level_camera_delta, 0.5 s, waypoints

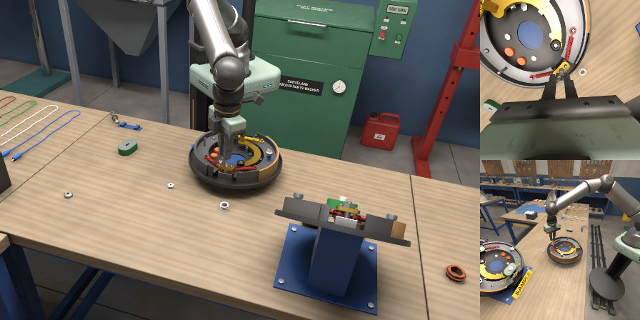R 0 585 895, 0 100 -1, 54 -1 -84, 16. Base. Camera 1507, 4 56 83, 100 -7 0

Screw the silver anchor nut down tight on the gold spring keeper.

R506501499500497500484 B500500500
